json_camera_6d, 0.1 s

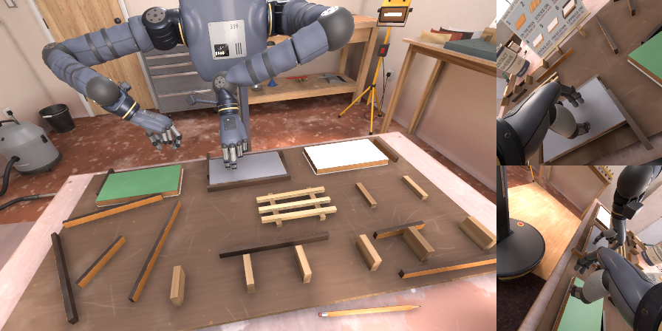R -261 -65 723, 6 77 63, 99 -13 7, 30, tips 15 24 124, 24 70 125, 6 70 125, -10 40 66, -21 39 60. L -56 -18 703, 6 74 67, -15 -66 74, 40, tips 15 -19 125, 24 -74 125, 6 -74 125, -10 -40 66, -22 -39 60. Base. Camera 482, -6 -78 -63
{"right": {"position": [-0.261, -0.065, 0.723], "rotation": [-0.137, -0.621, 0.772, 0.989, -0.134, 0.067], "gripper": 0.030, "thumb": [0.015, 0.024, 0.124], "index": [0.024, 0.070, 0.125], "middle": [0.006, 0.070, 0.125], "ring": [-0.010, 0.040, 0.066], "little": [-0.021, 0.039, 0.060]}, "left": {"position": [-0.056, -0.018, 0.703], "rotation": [-0.988, 0.140, -0.072, -0.147, -0.656, 0.740], "gripper": 0.040, "thumb": [0.015, -0.019, 0.125], "index": [0.024, -0.074, 0.125], "middle": [0.006, -0.074, 0.125], "ring": [-0.010, -0.040, 0.066], "little": [-0.022, -0.039, 0.060]}, "base": [0.000, 0.000, 0.000]}

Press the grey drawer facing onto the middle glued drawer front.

{"right": {"position": [-0.261, -0.064, 0.723], "rotation": [-0.137, -0.622, 0.771, 0.989, -0.135, 0.067], "gripper": 0.030, "thumb": [0.016, 0.025, 0.124], "index": [0.024, 0.070, 0.125], "middle": [0.006, 0.069, 0.125], "ring": [-0.010, 0.040, 0.066], "little": [-0.022, 0.039, 0.059]}, "left": {"position": [-0.078, -0.012, 0.705], "rotation": [-0.988, 0.139, -0.072, -0.146, -0.655, 0.741], "gripper": 0.040, "thumb": [0.016, -0.020, 0.125], "index": [0.024, -0.074, 0.125], "middle": [0.006, -0.074, 0.126], "ring": [-0.010, -0.040, 0.065], "little": [-0.021, -0.039, 0.060]}, "base": [0.000, 0.000, 0.000]}
